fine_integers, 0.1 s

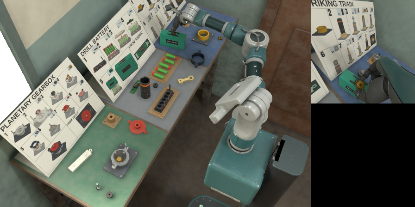R 583 -624 154, 33 12 -94, 34 -94 0, 11, tips 15 27 124, 15 62 126, 6 44 66, -10 41 59, -21 40 53. Base. Camera 39 548 1265, 29 -51 -81, -88 -47 -2
58268,-62380,15368,-29910,-5240,-5384,1130,1480,2700,12411,1518,6250,12585,628,4410,6647,-967,4096,5924,-2134,4027,5348,0,0,0

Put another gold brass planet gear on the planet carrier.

57486,-57013,16577,-29508,-6505,-5304,0,1580,3600,12211,1617,5350,12285,628,4410,6447,-967,4196,5824,-2134,4127,5248,1,-2,0
